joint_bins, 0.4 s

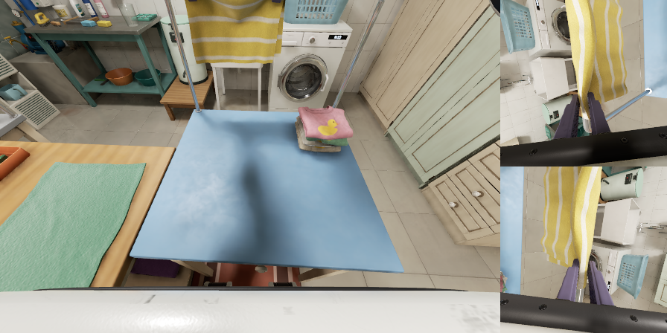R joints 120 2 -103 38 -91 65 -49, 760 -69 1169, 77 3 -64, 64 -5 76, 18. L joints 117 15 -94 43 -93 65 -62, 771 154 1169, 76 -10 -65, -65 0 -76, 18. Torso joints 267. Base. Head 0 52. Camera 147 0 1228, 61 0 -79, 0 -100 0

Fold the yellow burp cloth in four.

129 127 129 126 130 131 126 21 129 130 128 132 128 129 130 20 128 128 128 128 128 128
